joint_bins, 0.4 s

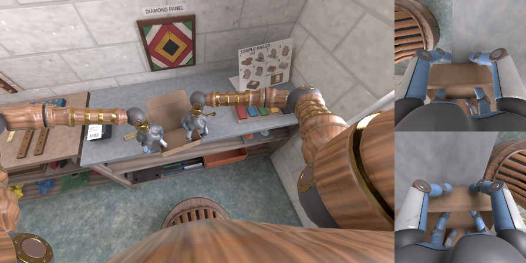R joints 44 65 -110 105 63 -73 -73, 580 -102 858, -1 10 -99, -78 62 7, 65, tips 0 -42 179, 42 0 179, 0 42 179, -42 1 179. L joints 39 82 -125 110 68 -55 -50, 554 126 858, 1 -10 -99, 63 77 -7, 65, tips 0 42 179, 42 0 178, 0 -42 179, -42 0 179. Torso joints 466. Base. Camera 103 -15 1694, 49 -11 -86, -22 -97 0

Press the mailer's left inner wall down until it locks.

124 129 127 127 126 125 130 76 128 132 128 129 129 128 128 125 128 127 128 128 128 128 129 128 128 127 130 84 128 128 128 128 128 128 128 128 128 128 128 128 128 128 128 128
